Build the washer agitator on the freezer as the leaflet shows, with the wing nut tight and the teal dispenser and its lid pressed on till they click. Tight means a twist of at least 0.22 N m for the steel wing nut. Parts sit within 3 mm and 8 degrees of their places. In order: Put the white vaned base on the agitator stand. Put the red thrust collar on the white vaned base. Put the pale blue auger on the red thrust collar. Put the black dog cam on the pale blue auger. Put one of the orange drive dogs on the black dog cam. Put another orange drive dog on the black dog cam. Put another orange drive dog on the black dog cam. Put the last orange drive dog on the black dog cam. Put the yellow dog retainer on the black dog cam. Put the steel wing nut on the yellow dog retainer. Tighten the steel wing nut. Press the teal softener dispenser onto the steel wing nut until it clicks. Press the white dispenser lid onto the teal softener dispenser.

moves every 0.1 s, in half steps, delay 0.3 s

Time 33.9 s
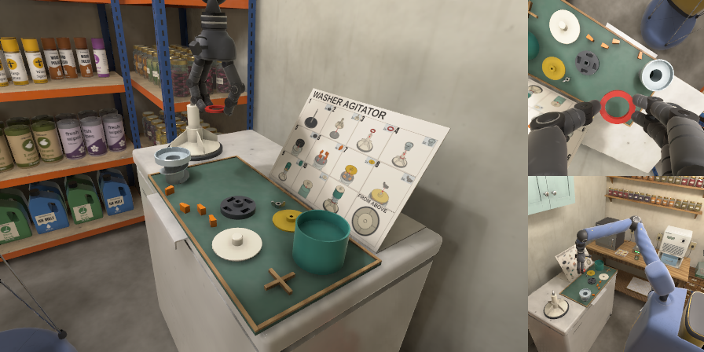C527 R467548447501600500414501551049t500464676i515536678m485537678e437444343

R456488595502508499500e490504583
R457492596502508499500e489508585
R455494597501508502500e487510589
R455496597501508502500e484514588
R454502595502508499500e481516587
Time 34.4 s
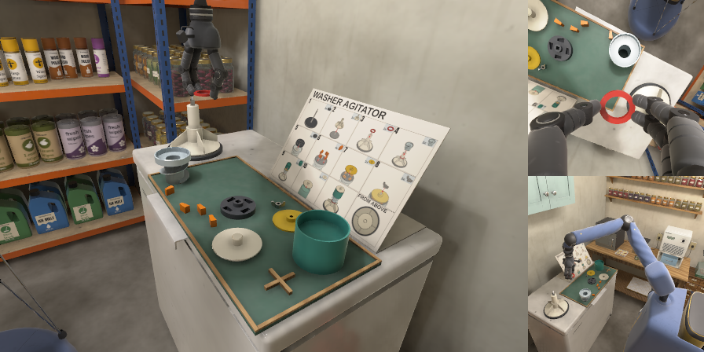C527 R455545474500600500419501559049t500464676i515536678m485537678e431439368

R456508595502508499500
R457518589502506499500
R462532577
R477552546
R489566517e520540524
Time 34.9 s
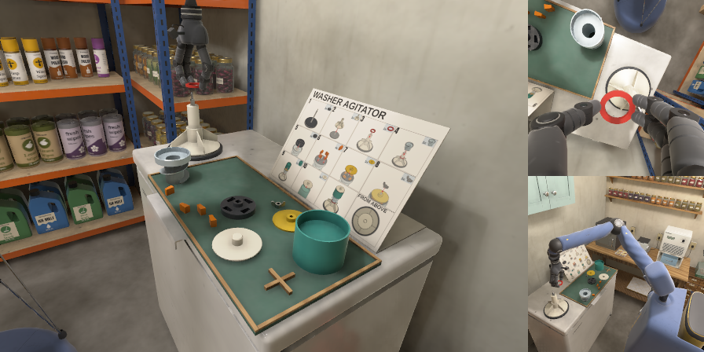C527 R443545502500600500424500565049t500464676i515536678m485537678e425442393

R496556502e520532507
R497538499
R496518500
hold
hold
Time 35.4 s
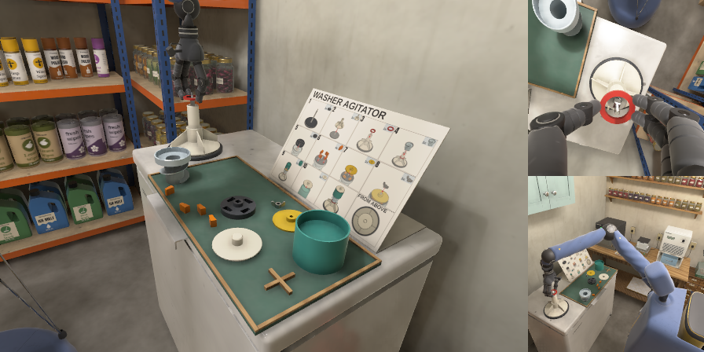C527 R439559513500600500425500566049t500464676i515536678m485537678e426451404

R497498499
hold
hold
R497498499
hold
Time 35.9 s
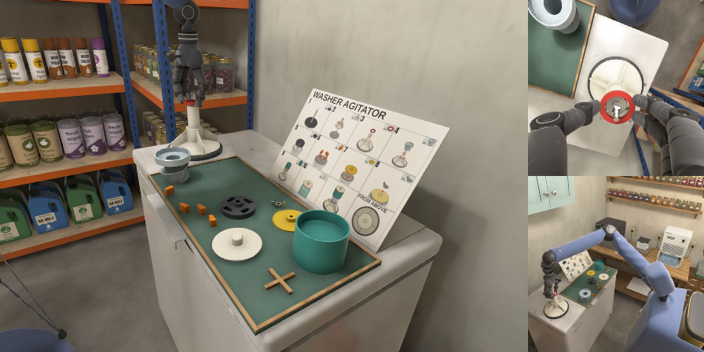C527 R438562513500600500425500566049t500464676i515536678m485537678e427452404

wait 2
R497502499
R497506499
R498508501
R496510502
R496514500500502500500
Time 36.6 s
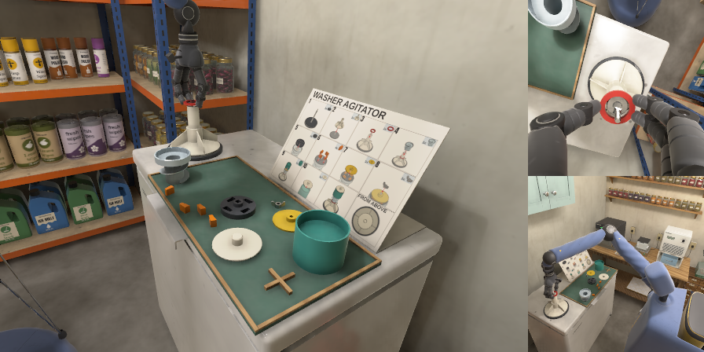C527 R438563512500600500425500566049t500464676i515536678m485537678e427452404

R497518499
R498532501
R496550502
R496562500e517536514
R498556501e513530511
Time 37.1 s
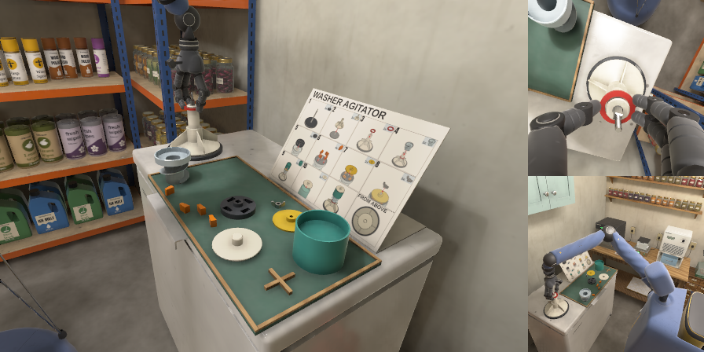C527 R439568512500600500425500566049t500464676i515536678m485537678e429455404

R496538500
R496522500
hold
R497500499
hold
